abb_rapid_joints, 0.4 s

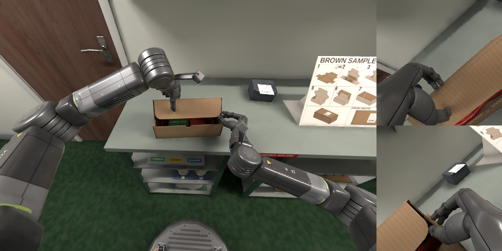R joints 42 41 -66 125 -24 -78 154, 516 -115 952, 78 55 -29, 59 -81 6, 8, tips 17 30 125, 24 54 127, 6 52 124, -10 43 56, -22 41 51. L joints 80 29 -66 105 47 -95 63, 530 80 998, 2 0 -100, -100 3 -2, 46, tips 15 -16 124, 23 -78 125, 6 -77 125, -10 -40 66, -21 -39 60. Torso joints 270. Base. Head 3 45. Camera 102 4 1357, 66 4 -75, 6 -100 0
T_ROB_R: MoveAbsJ [42.4,40.8,-66.5,125.4,-23.9,-78.5,154.5], vmax, fine, tool0;
T_ROB_R: g_MoveTo 8.4;
T_ROB_R: Set_thumb [17.3,29.8,125.4];
T_ROB_R: Set_index [23.6,54.2,126.8];
T_ROB_R: Set_middle [6.3,52.2,124.4];
T_ROB_R: Set_ring [-10.1,42.8,55.7];
T_ROB_R: Set_little [-21.8,41.3,51.1];
T_ROB_L: MoveAbsJ [80.4,28.7,-65.5,105.1,47.1,-94.8,62.8], vmax, fine, tool0;
T_ROB_L: g_MoveTo 46.2;
T_ROB_L: Set_thumb [15.1,-16.1,124.2];
T_ROB_L: Set_index [23.3,-77.7,125.4];
T_ROB_L: Set_middle [6.5,-77.0,125.0];
T_ROB_L: Set_ring [-9.7,-40.3,66.3];
T_ROB_L: Set_little [-20.9,-39.5,59.6];
Set_torso [269.9];
Set_base [0.0,0.0,0.0];
Set_head [3.2,45.3];

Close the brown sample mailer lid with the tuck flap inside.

T_ROB_R: MoveAbsJ [36.7,53.9,-62.9,134.2,-23.6,-74.9,158.2], vmax, fine, tool0;
T_ROB_R: g_MoveTo 17.7;
T_ROB_R: Set_thumb [15.2,29.7,124.6];
T_ROB_R: Set_index [23.1,62.2,125.7];
T_ROB_R: Set_middle [6.3,61.0,125.3];
T_ROB_R: Set_ring [-10.1,40.5,63.3];
T_ROB_R: Set_little [-20.9,39.3,57.4];
T_ROB_L: MoveAbsJ [80.3,28.7,-65.6,105.0,47.0,-94.6,62.7], vmax, fine, tool0;
T_ROB_L: g_MoveTo 42.7;
T_ROB_L: Set_thumb [14.9,-19.4,123.9];
T_ROB_L: Set_index [23.3,-77.4,125.4];
T_ROB_L: Set_ring [-9.7,-40.3,66.4];
T_ROB_L: Set_little [-21.5,-39.6,58.9];
Set_base [0.1,0.1,0.0];
